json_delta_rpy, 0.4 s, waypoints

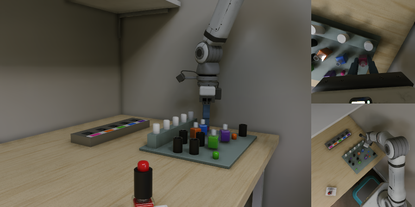R 531 -245 40, 0 -1 -100, 36 -93 1, 27. Camera 239 583 225, 50 -85 -14, -86 -51 1

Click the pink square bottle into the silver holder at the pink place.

{"arm": {"position": {"x": 14.5, "y": 16.5, "z": 59.4}, "rotation": {"roll": 0.0, "pitch": 0.0, "yaw": -1.1}, "grip": 0.00}}
